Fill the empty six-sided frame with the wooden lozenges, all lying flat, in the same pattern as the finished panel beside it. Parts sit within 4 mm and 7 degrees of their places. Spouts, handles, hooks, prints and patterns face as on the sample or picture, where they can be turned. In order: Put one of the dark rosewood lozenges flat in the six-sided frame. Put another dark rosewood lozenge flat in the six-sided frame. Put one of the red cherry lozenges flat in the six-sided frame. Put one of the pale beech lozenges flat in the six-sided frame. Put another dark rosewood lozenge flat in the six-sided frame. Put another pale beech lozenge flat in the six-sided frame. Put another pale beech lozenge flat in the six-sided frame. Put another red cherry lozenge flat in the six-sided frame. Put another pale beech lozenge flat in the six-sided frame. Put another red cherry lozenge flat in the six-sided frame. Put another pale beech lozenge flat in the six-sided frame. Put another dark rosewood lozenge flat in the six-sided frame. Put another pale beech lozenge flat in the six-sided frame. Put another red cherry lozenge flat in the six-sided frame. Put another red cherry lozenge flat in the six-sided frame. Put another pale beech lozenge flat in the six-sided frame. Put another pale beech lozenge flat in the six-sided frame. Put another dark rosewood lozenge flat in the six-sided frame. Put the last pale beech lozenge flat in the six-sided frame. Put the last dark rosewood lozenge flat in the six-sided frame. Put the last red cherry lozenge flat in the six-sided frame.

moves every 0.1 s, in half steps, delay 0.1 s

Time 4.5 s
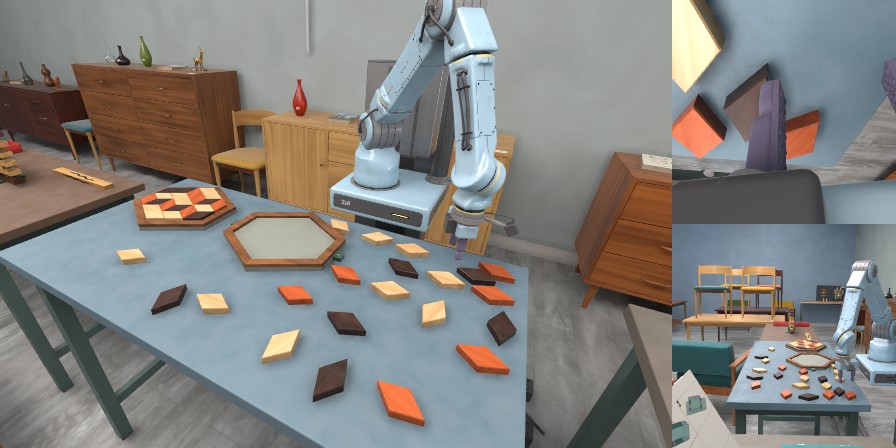C529 R572611406499600500511500599054e558487443

R504500484500496500500
R507500465500490500500
R509500446500480500500
R513500430500474500500
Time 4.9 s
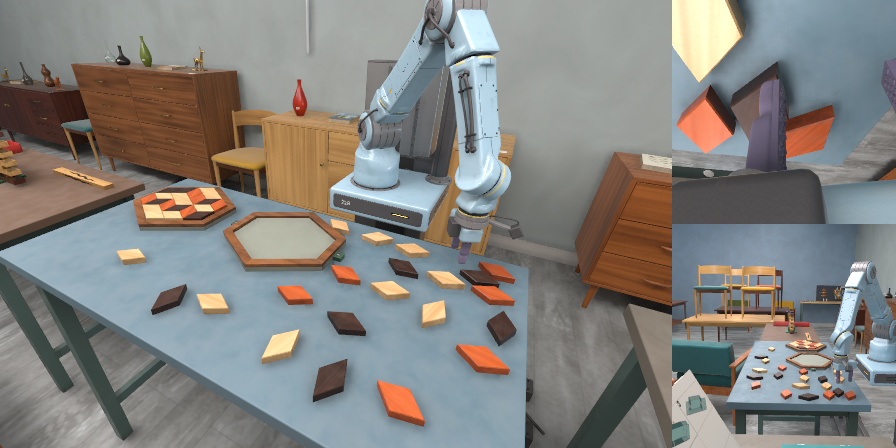C529 R573611401499600500505500600054e558488441

R515500415500472500500
R516500408500470500500
R517500407498470499500
R517500407498470499500
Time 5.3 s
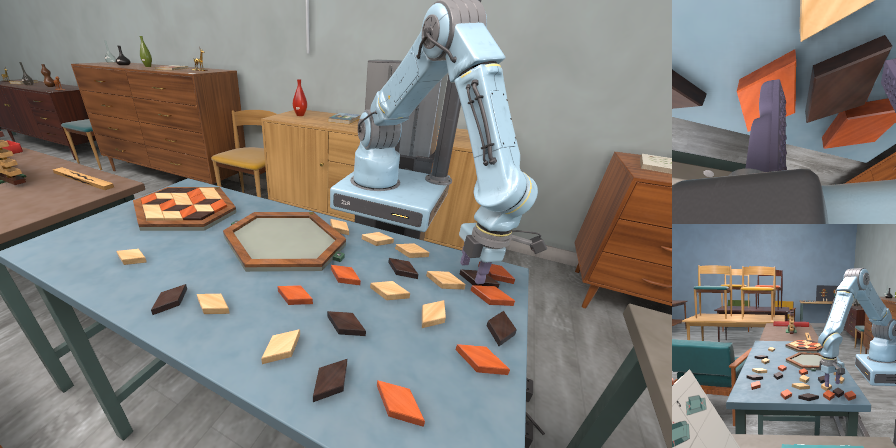C529 R576611382499600500483499599054e556496433

R517500407500470500500
R517500411500472500500
R515500422498472499500
R512500436498472499500
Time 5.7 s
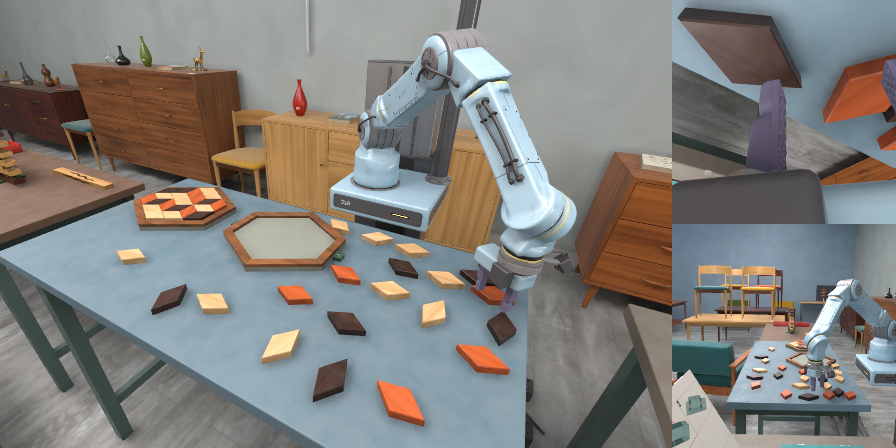C529 R580611363500600501462499592054e555508424

R508500456500476500500
R505500473500482500500
R502500488498490499500
hold
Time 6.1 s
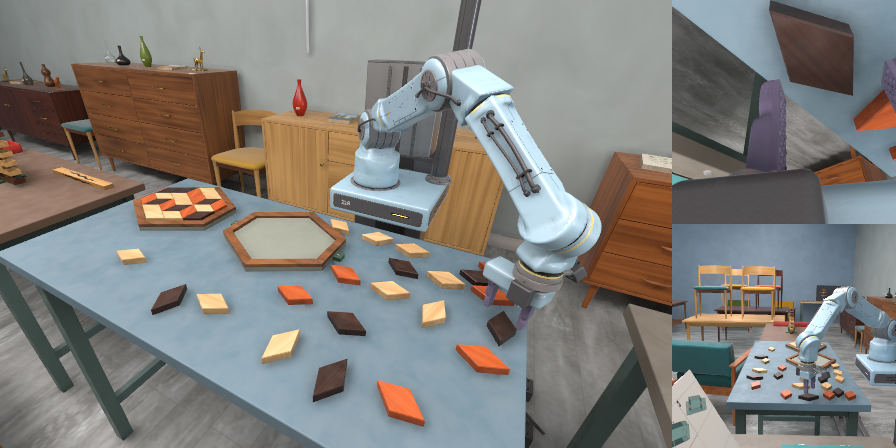C529 R581611354500600501447499585054e555517419

hold
hold
R502520501
R504538502499498502460
R502530501501498503460e498518492
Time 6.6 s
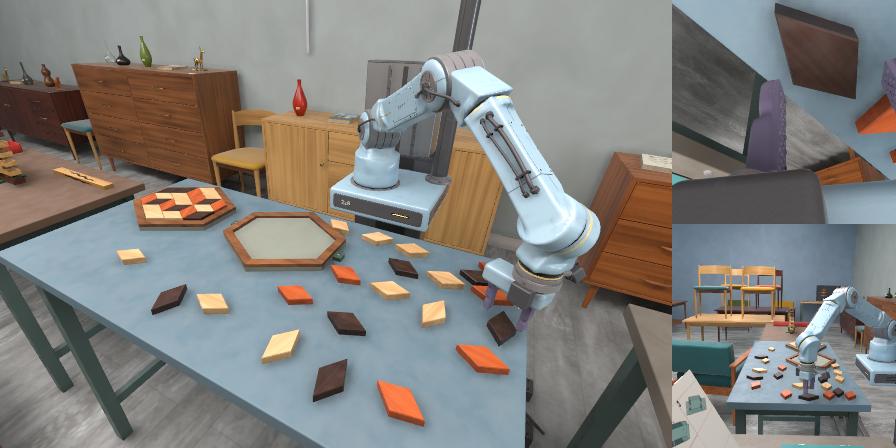C529 R582612354500600500447500585054e555518419

R500510500500500500460e494508494
R498498499500500500460
R502500501500500500490
R502500501500500500490
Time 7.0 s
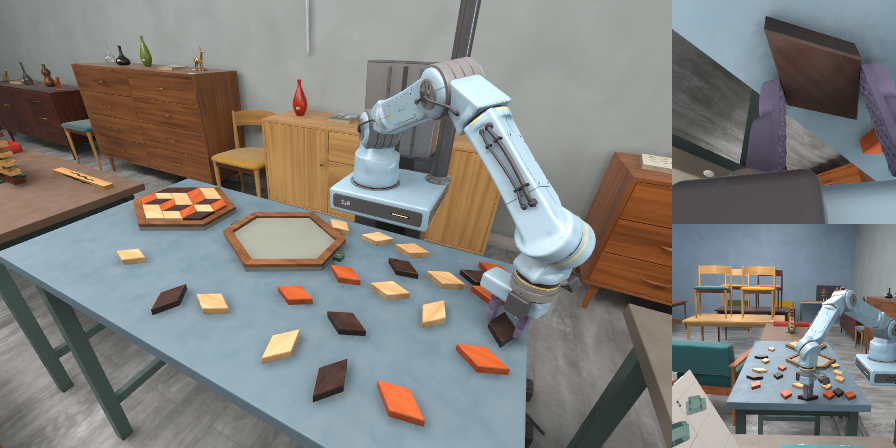C529 R582616354499600500446499584042e555521418

R500496500500500500490
R499476502500502500500
R494454503500504500500
R475452516500506500500
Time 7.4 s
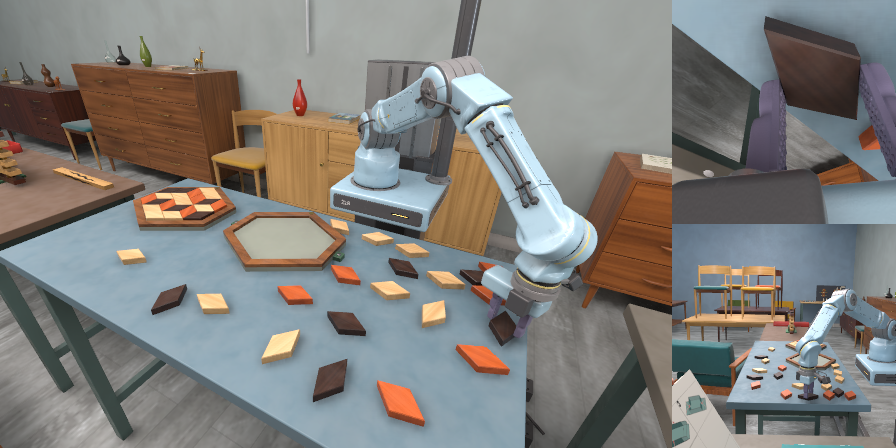C529 R582614354499600500446500584041e555519418

R456464531500508500500
R433476548500510500500
R418486558500510500500
R411494563501508498500
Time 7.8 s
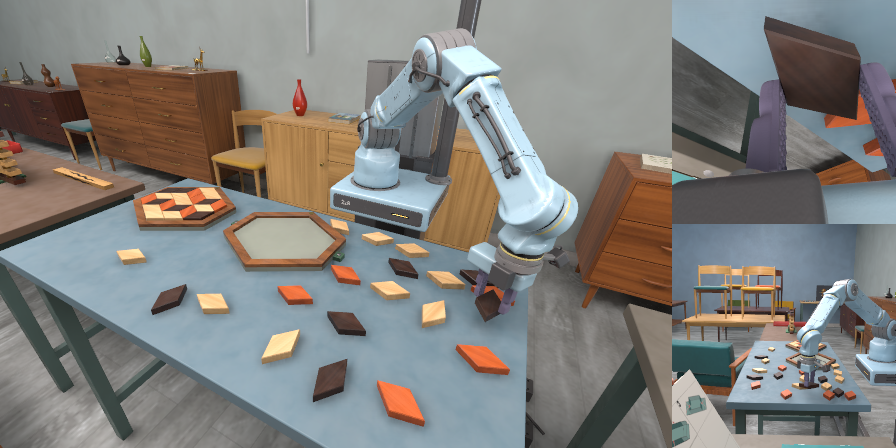C529 R573606361499600499451500587041e549507424

R410498565503508499500
R410500565502510501500
R411500563502510501500e447462530
R411500563500510500500e444464531
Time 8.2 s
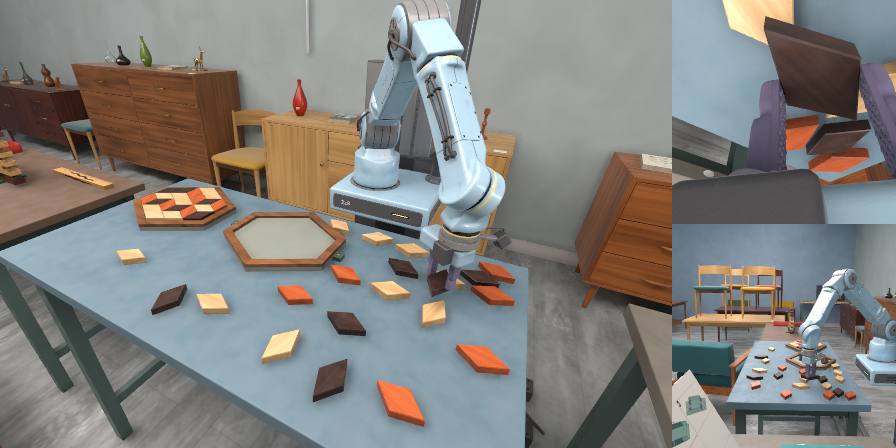C529 R553605375500600500458500591041e538495431

R408500564500510500500e448466533
R410500565502508501500e451470535
R410500565502508501500e451474535
R410500565500510500500e450476534
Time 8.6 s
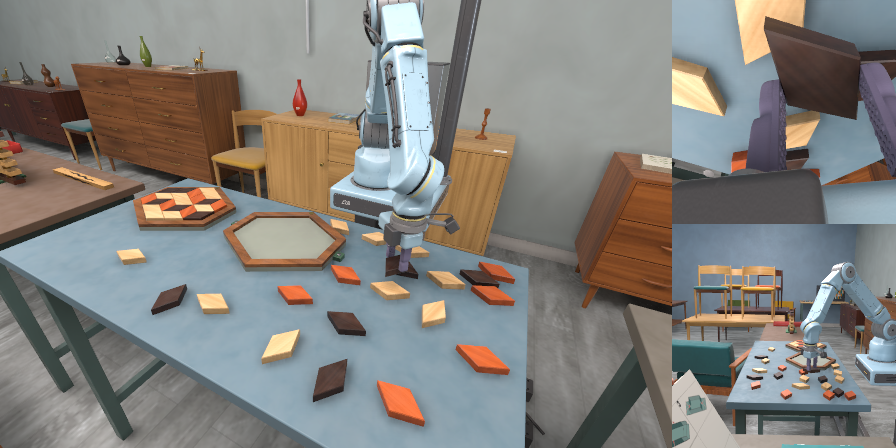C529 R533605389500600500464500593041e526488438

R411500563500510500500e450478534
R411500563500510500500e449482536
R410500565502510501500
R410498565502508501500
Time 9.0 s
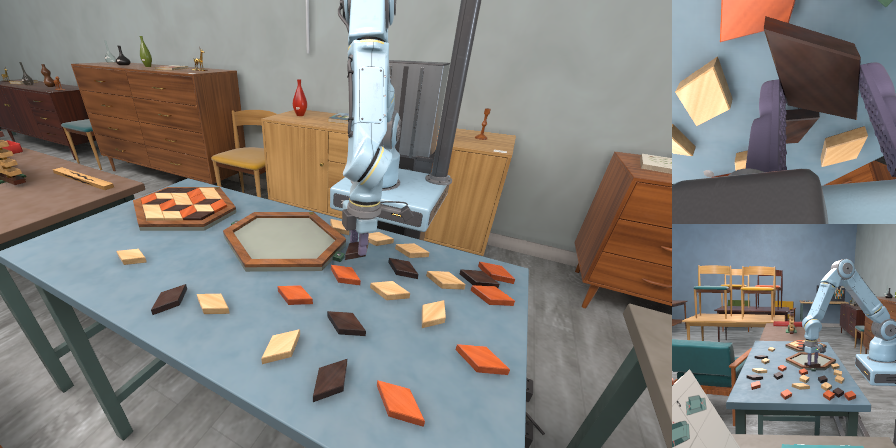C529 R513605403500600500471500596041e515483446

R410500565500508500500
R410500565500510500500
R408500564500510500500
R410500565500510500500
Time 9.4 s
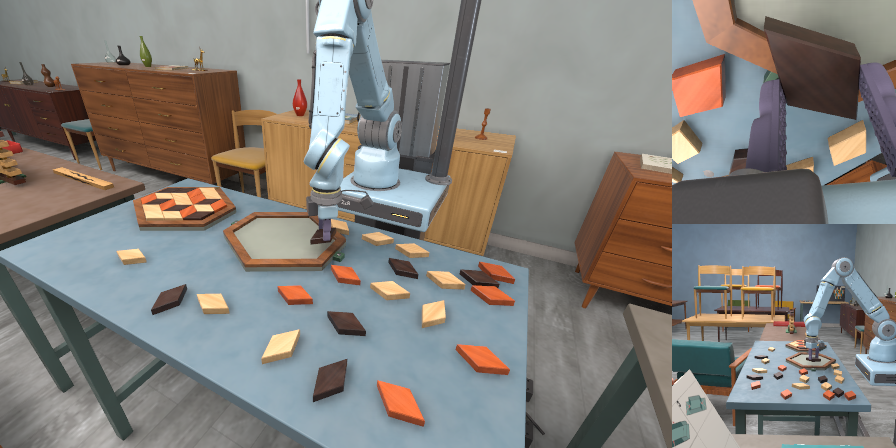C529 R493605418500600500478500598041e503481454

R410500565500510500500
R411500563502510501500
R410500565502510501500e445502550
R411500563500508500500
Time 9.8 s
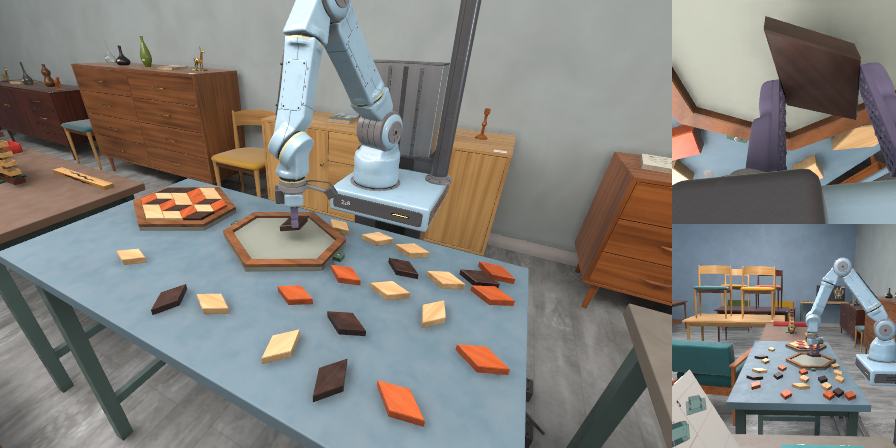C529 R473605432500600500485500599041e491480464

R414502562500508500500
R426506553500510500500
R440508543500510500500
R457508529501508503500
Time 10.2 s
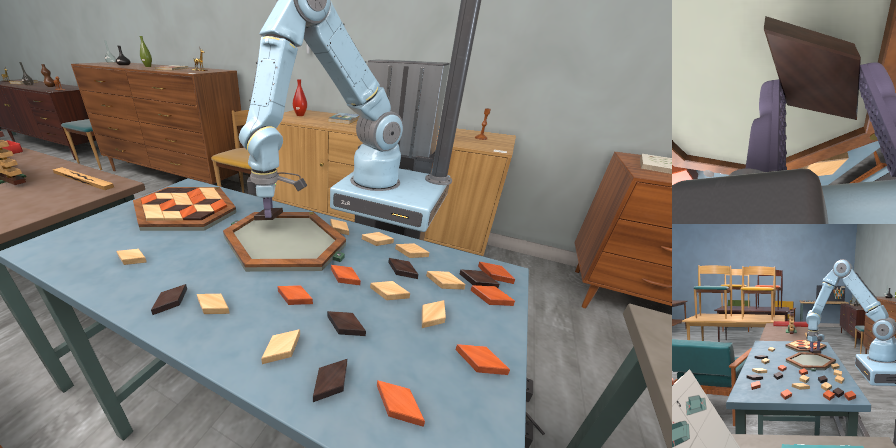C529 R455606445501600500492500600041e480482475

R474508518501506503500
hold
hold
R500500500
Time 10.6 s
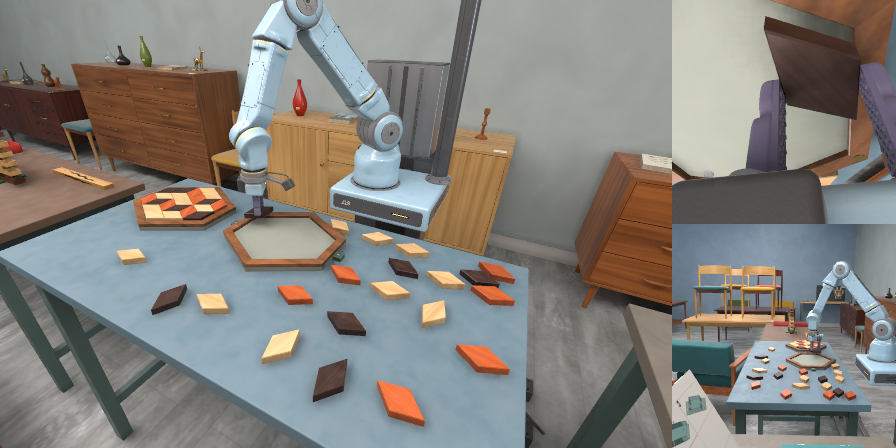C529 R448607450500600500496500600041e476484477

hold
R500502500
R503512499
R502522501
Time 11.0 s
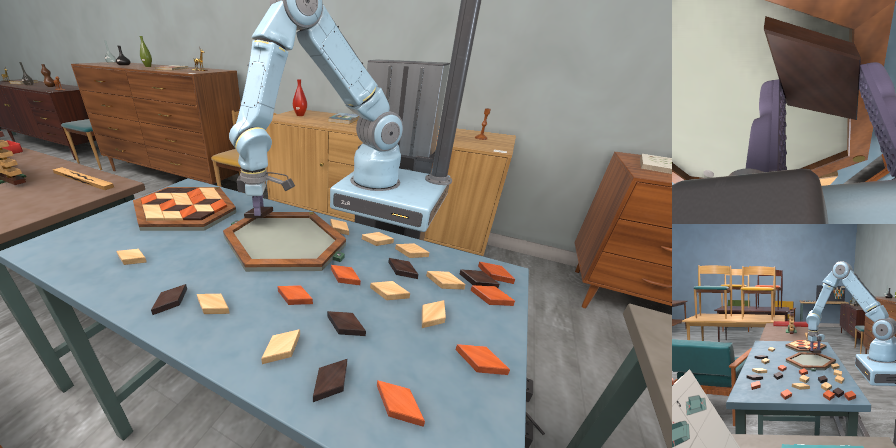C529 R448607450499600500496500600041e476484477

R499522502500502500500
R499518502
R499512502
R499508502500500500510
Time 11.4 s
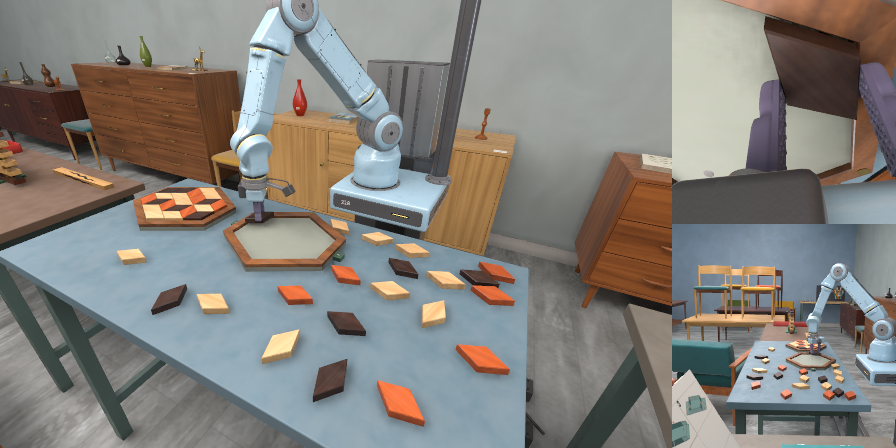C529 R448612450500600500497500600041e474486475

R502504501500500500505
hold
R500500500
hold
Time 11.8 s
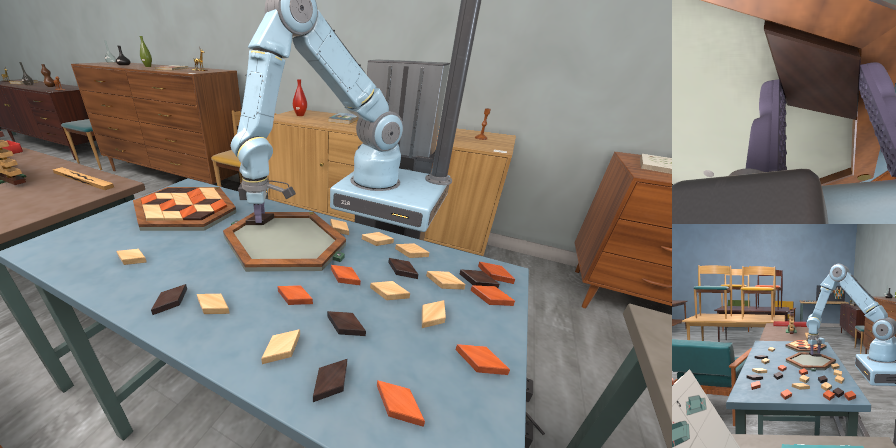C529 R448613450500600500497500600041e474487474

hold
hold
hold
R500488496
R505478491498502499505
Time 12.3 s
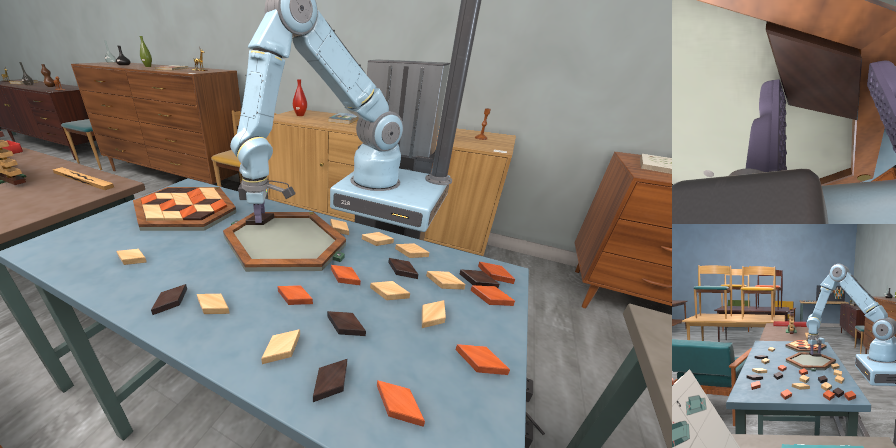C529 R448613450500600500497500600047e473487474

R524476481498506499500
R548482471500508500500
R575488459500508500500
R589494450500508500500
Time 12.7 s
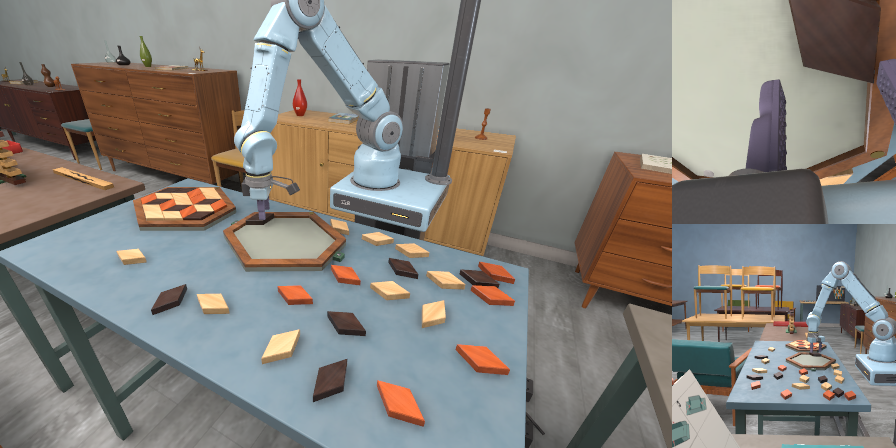C529 R454608446500600500501500600052e479484473

R595498447501508498500
R599500444501508498500
R598500446500508500500
R598500446500508500500
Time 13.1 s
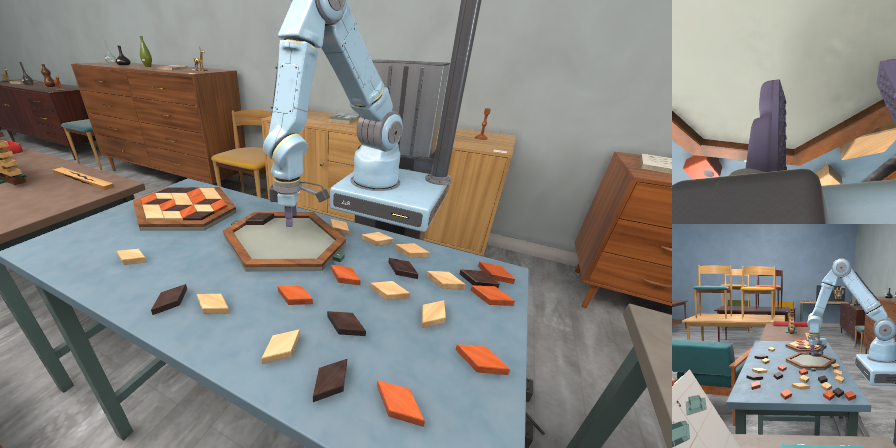C529 R474607435500600500507500600052e492481462

R596500445500508500500e562500461
R598500446500508500500
R598500446498508499500
R599500444498508499500
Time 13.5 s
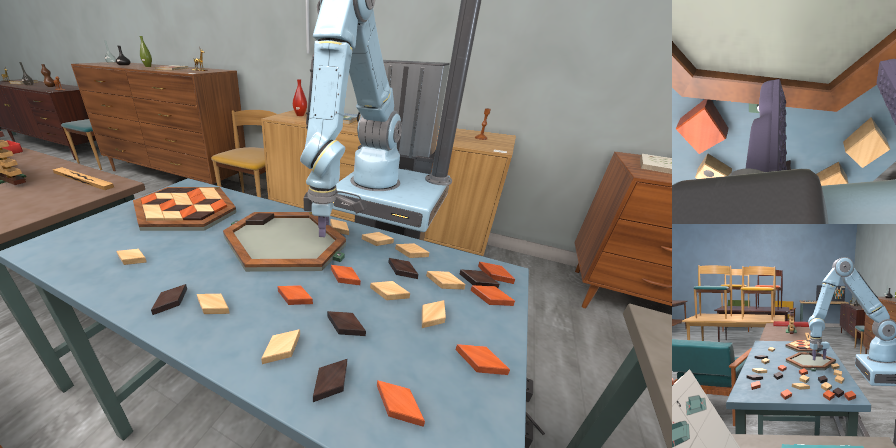C529 R496607423500600500514500599052e507481453

R597500443500508500500
R598500446501508498500
R597502448501508498500
R591506450500508500500
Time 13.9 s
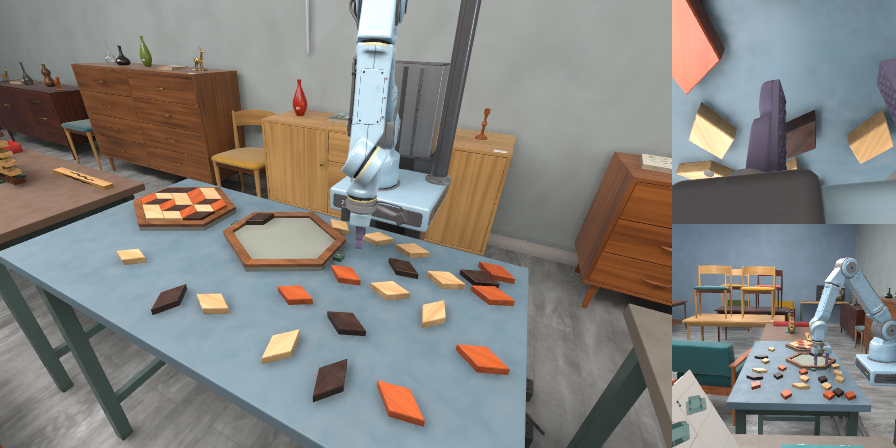C529 R518607410500600500520500598052e524482445

R579510454500508500500
R566514463498508499500
R544514474498508499500
R526514485500506500500
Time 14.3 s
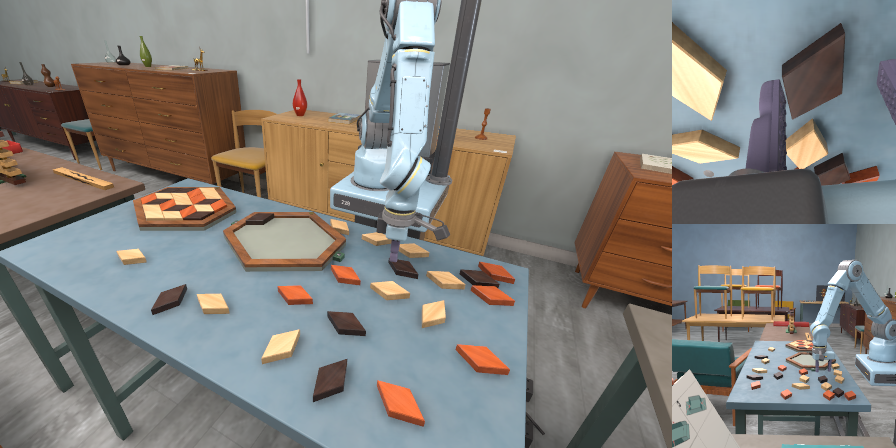C529 R535610401500600500527500596052e537486440

R511508492
R503504499
hold
hold
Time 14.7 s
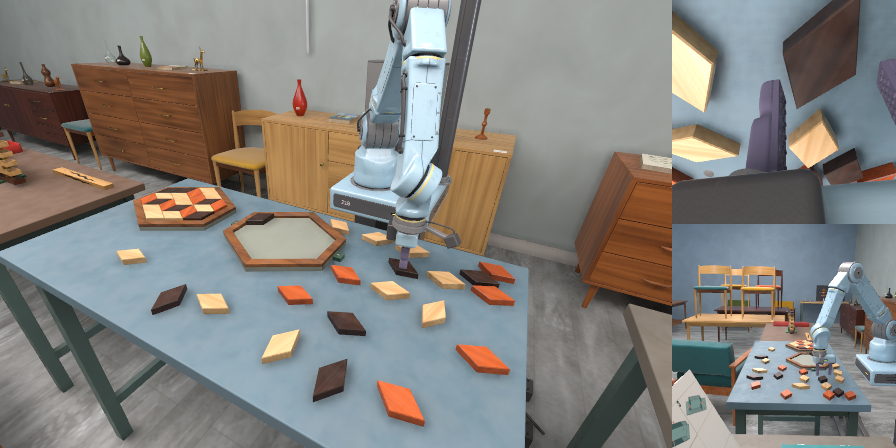C529 R539612399500600500529500596052e540488438

R500516500
R500528500500502500460
R501520498500502500460
R500506500500500500460
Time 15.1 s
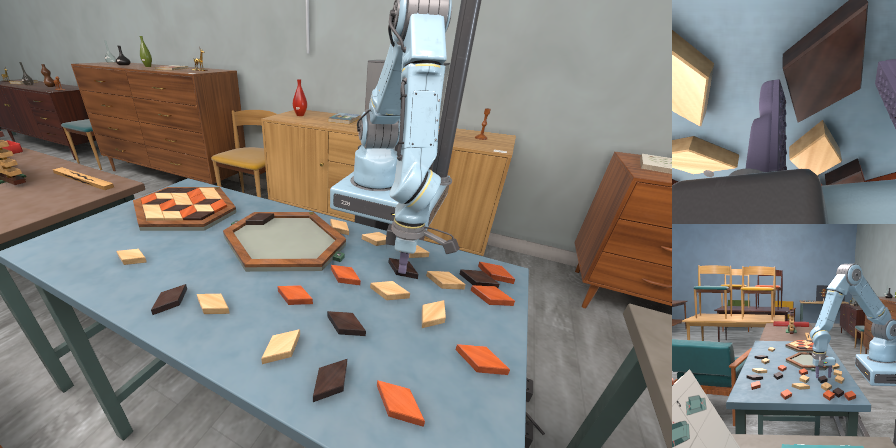C529 R539615398500600500530500595047e540490436

R500500500500500500460
R500500500500500500490
R500500500500500500490
R500496500500500500490
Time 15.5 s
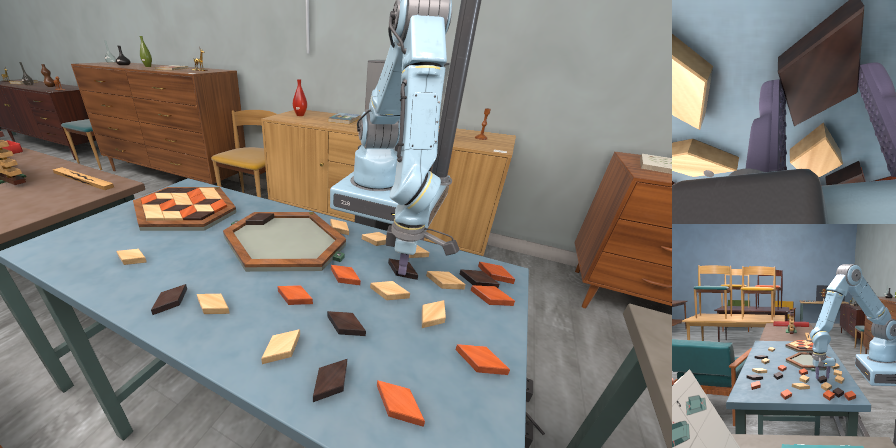C529 R539616398500600500530500595042e540491435

R497478501500494500500
R493458505500488500500
R480454516500478500500e470466534
R462464527500468500500
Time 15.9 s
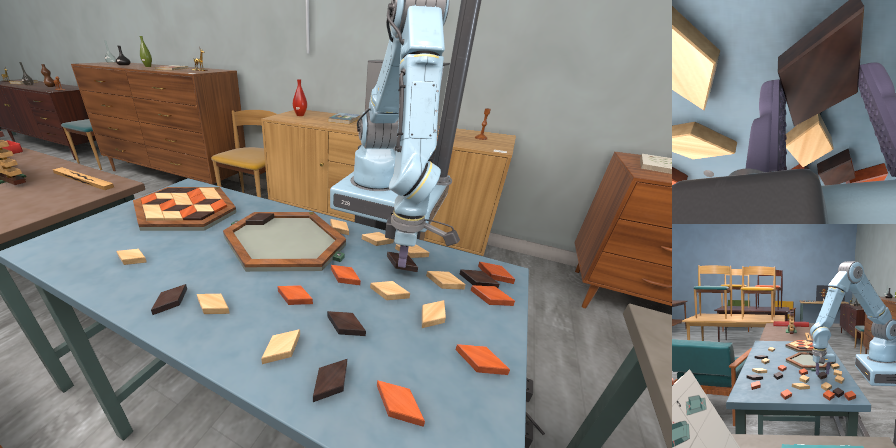C529 R538609399500600500523500597041e539488438

R441478541500464500500
R430488553500464500500
R423494558500464500500
R420498559500464500500
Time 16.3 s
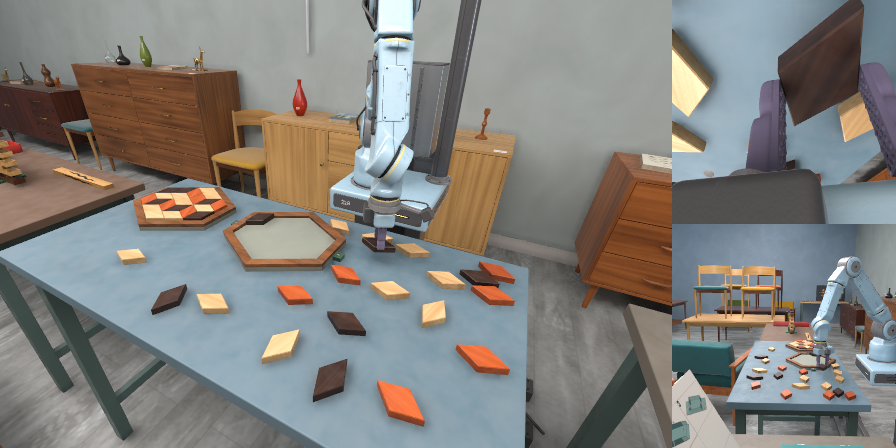C529 R525605409500600500496500600041e528481446

R420500559502464501500
R420500559502466501500
R420500559500466500500
R420500559500464500500
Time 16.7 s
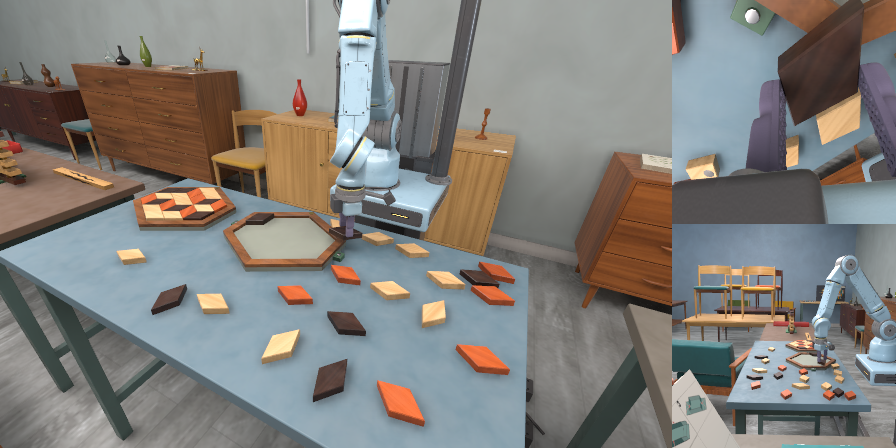C529 R507605422500600500469500595041e514478453

R423500558500464500500
R422500560500464500500
R420500559500464500500
R421500557502464501500
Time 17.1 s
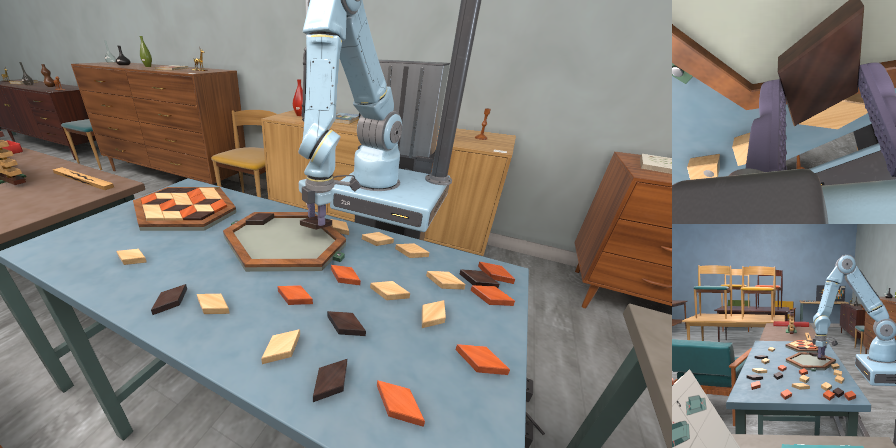C529 R489605435501600500444501583041e499477463

R423502558502464501500e441504554
R425504557499464502500e442506557
R432506550499466502500
R447506539500466500500
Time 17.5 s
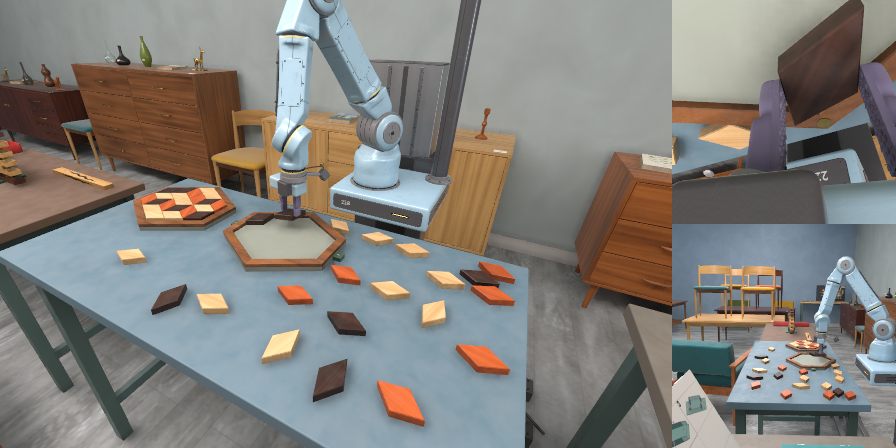C529 R473606448501600500423500564041e486478475

R463508526500470500500
R478508515500478500500
R492504507502488501500
hold
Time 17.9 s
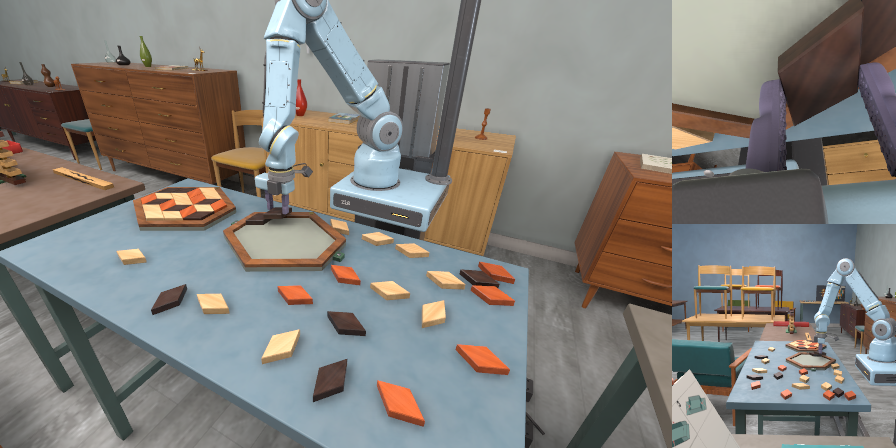C529 R465607453501600500412501548041e479480482

hold
hold
R500510500
R502520501
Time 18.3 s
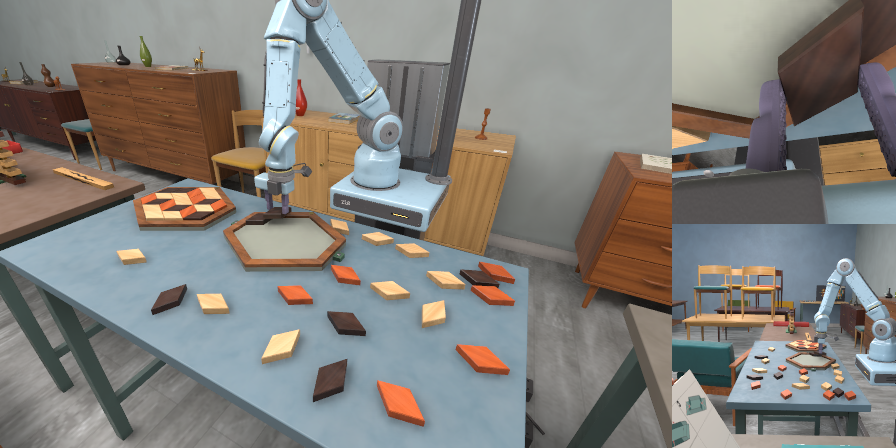C529 R465607453500600501412500547041e479480481

R500522500
R497518501499498502510
R497510501499498502505
R502502501500500500500
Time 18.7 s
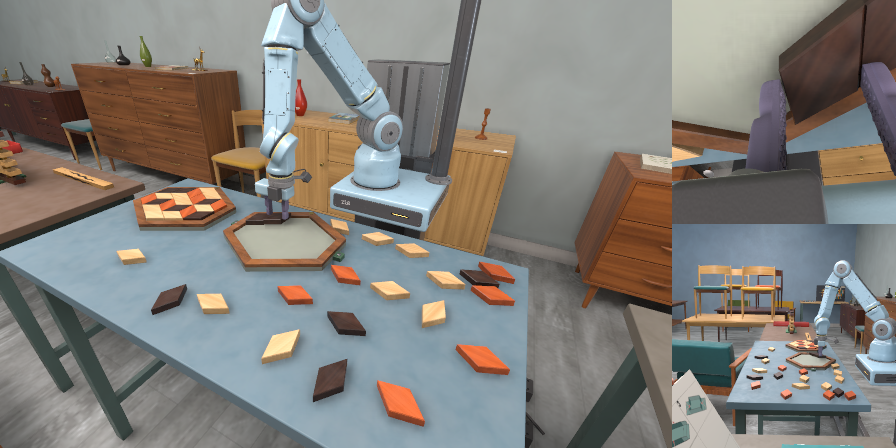C529 R465612453500600500411500546047e477483477

hold
hold
hold
R503492499500496500500
R509482496500488500500
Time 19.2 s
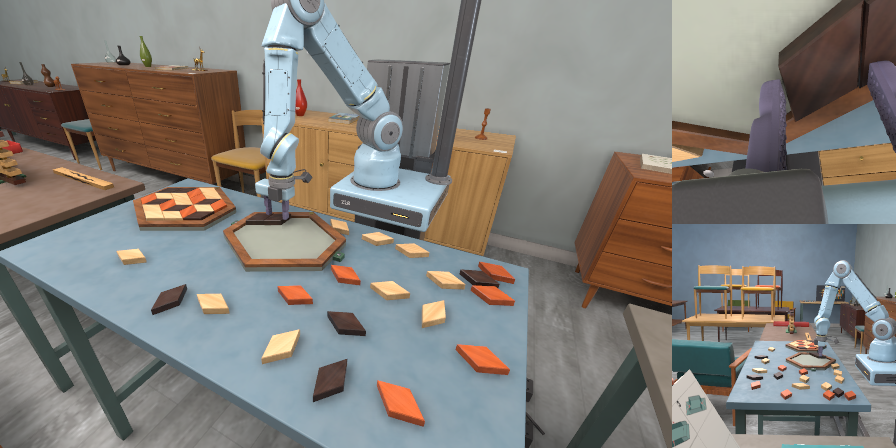C529 R465612454500600500412500547047e477483477

R530482487500478500503
R554486480500470500500
R577492471500466500500
R593494467500464500500
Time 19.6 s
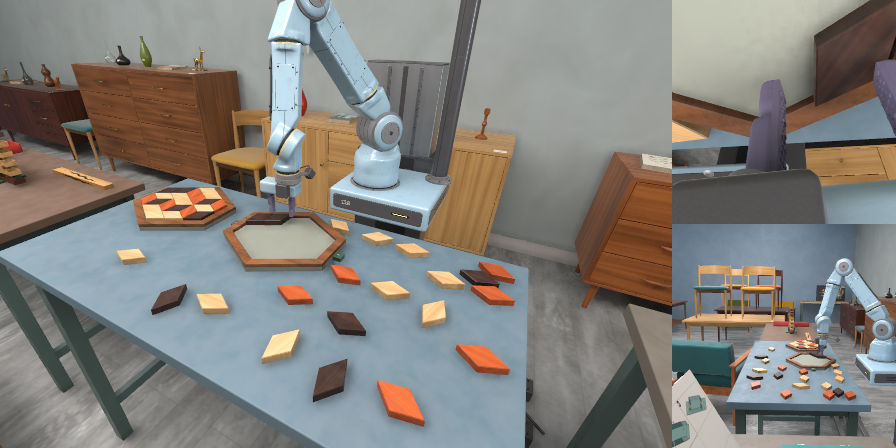C529 R472608451500600500405500533050e482480477

R602498464500464500500
R602500462500466500500
R602500462501466498500
R604500463501466498500
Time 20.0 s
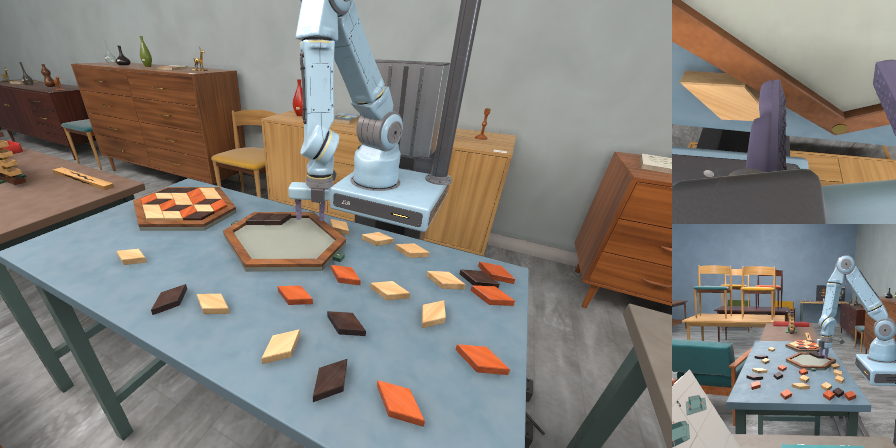C529 R493608443500600500400500506050e496477465

R603500465498466499500
R603500465498466499500
R602500464500466500500e554506468
R602500462500466500500e549508469
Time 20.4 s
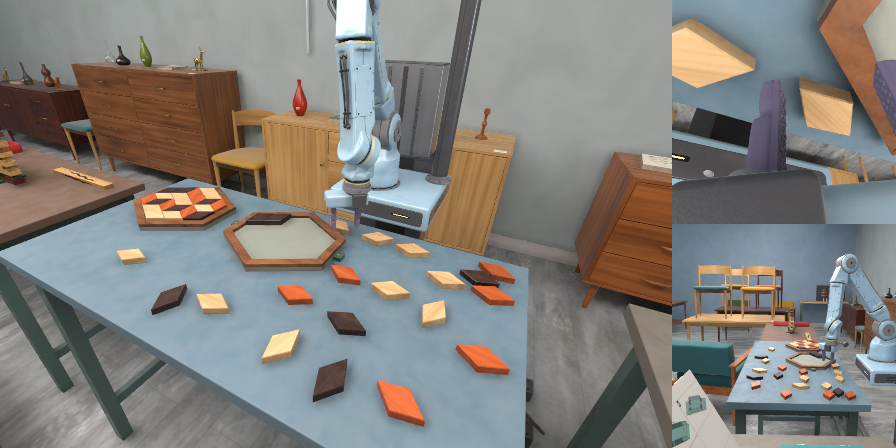C529 R517607435500600500402500479050e512477456

R602500462501466498500e550510470
R602500462501466498500e548514471
R602502462500466500500e543516471
R604500463498466499500
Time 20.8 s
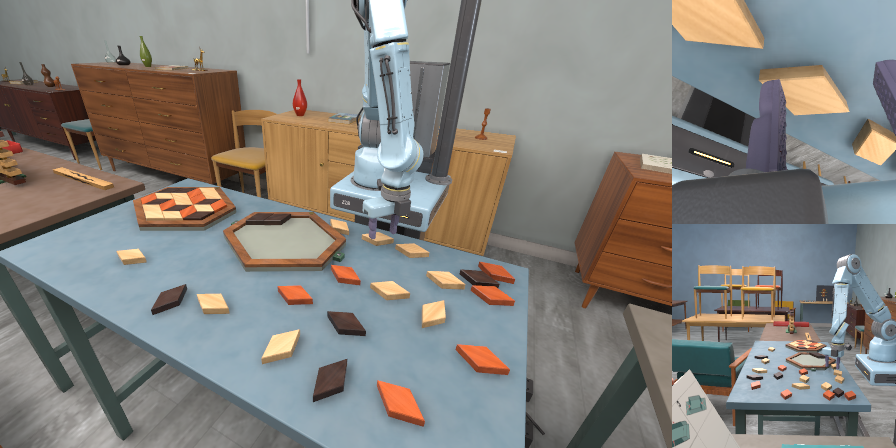C529 R539607427500600501411501455050e523479449

R604500463498466499500
R602500464500466500500
R602500462500466500500
R602500462500466500500
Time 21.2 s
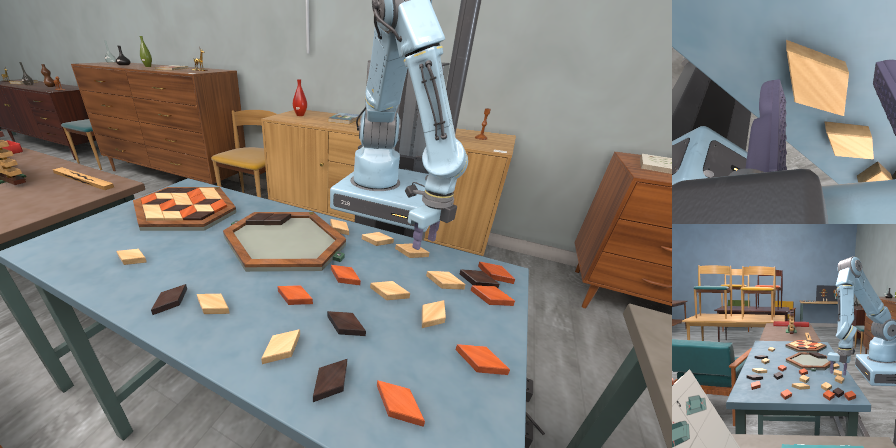C529 R562608419500600500426500433050e532484443

R602502464500464500500
R599506465501466498500
R585510469501466498500
R568512476498466499500
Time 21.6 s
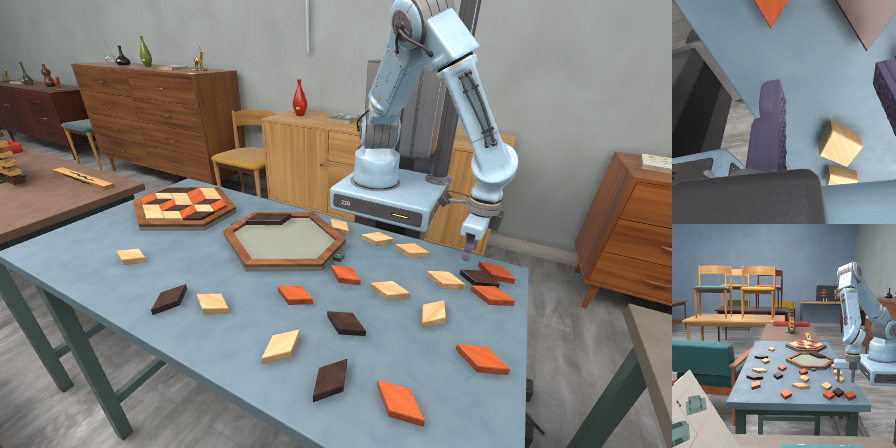C529 R585608411500600501446501416050e542491435

R546514482498472499500
R528514490500480500500
R512510495500488500500
hold
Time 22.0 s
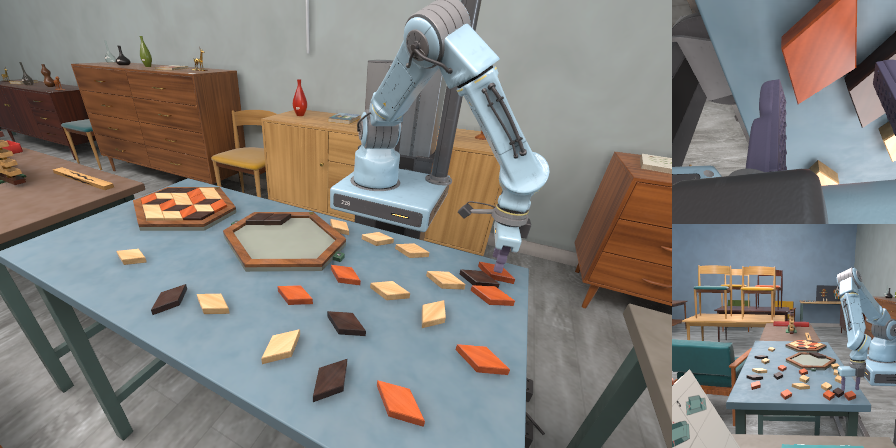C529 R596611407500600501466501406050e548498430

hold
hold
hold
R500518500500502500500e501512489
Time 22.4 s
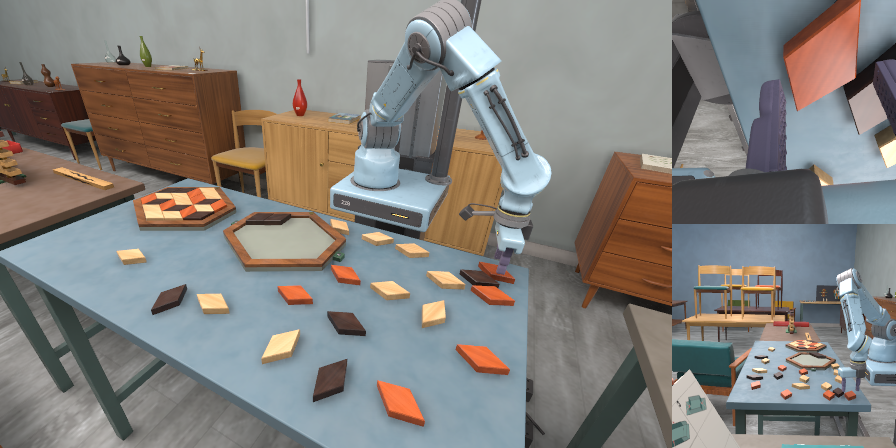C529 R596612407500600501467501405050e548498430

R500532500500502500460
R501524498500502500460
R502506501500502500460
R502500501498500499460
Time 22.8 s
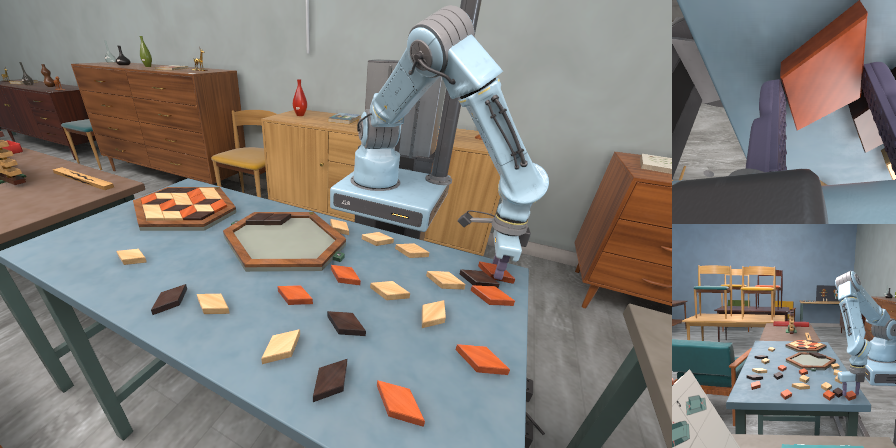C529 R596616407500600501466501406042e549501427

R500500500500500500490
R500500500500500500490
R500496500500500500490
R497476501500502500500
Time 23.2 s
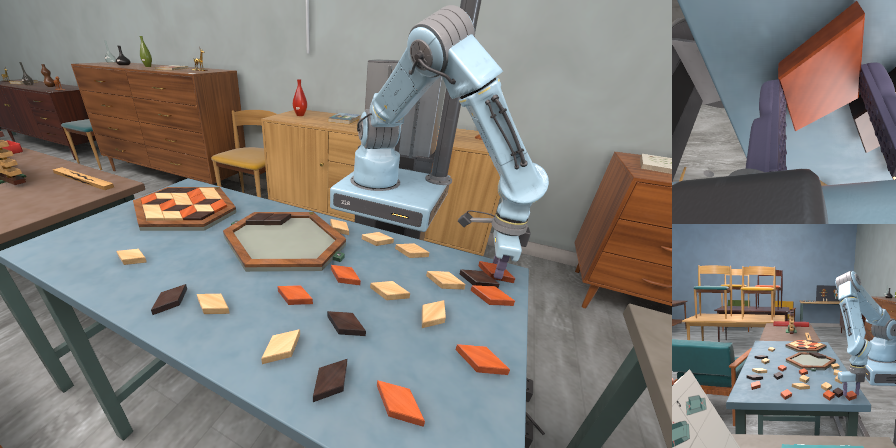C529 R596616407500600500466500406041e549501427

R493458501500504500500
R474454506500506500500
R450464512500510500500
R425476516500512500500
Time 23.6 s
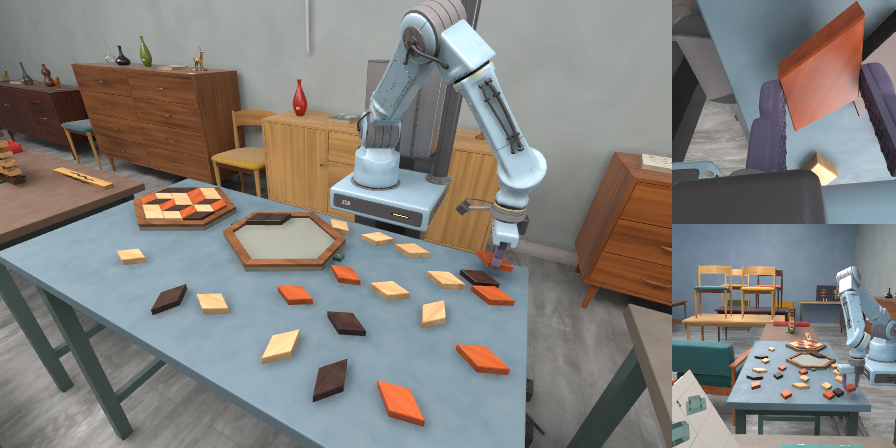C529 R592608408500600500462500407041e545496431

R407488520500512500500
R399496522500512500500
R398500524500512500500
R398500524502512501500
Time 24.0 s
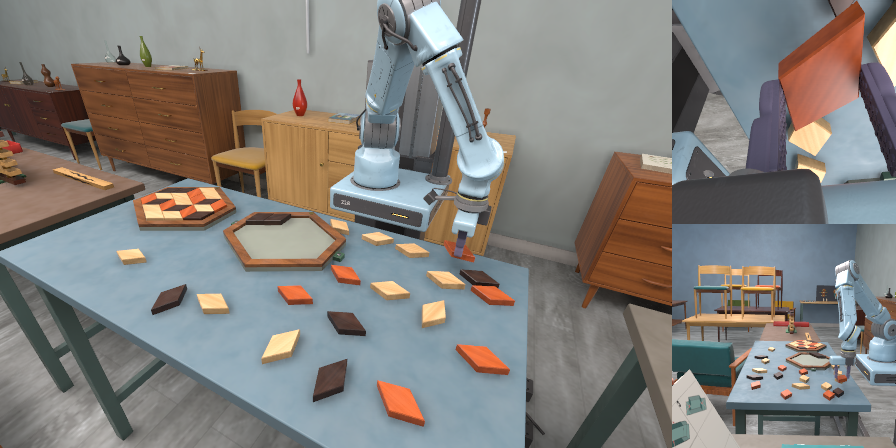C529 R572606412500600500454500411041e534488438

R398500524502512501500e437482527
R399500522500510500500
R397500521500510500500
R397500521500512500500
